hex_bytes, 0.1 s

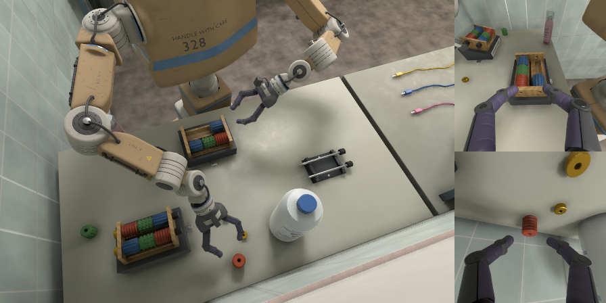R 4 801 95, 43 72 -55, 79 0 62, 56, tips 0 -37 146, 0 36 146. L 33 728 506, -79 55 -28, -33 1 95, 40, tips 0 29 146, 0 -28 147. Base. Camera 882, 0 90 45, 100 0 0

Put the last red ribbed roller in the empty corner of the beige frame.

80980684783C7FB82F8E480080080080080080076C8466FE800800800AD7800800800800800800800800800
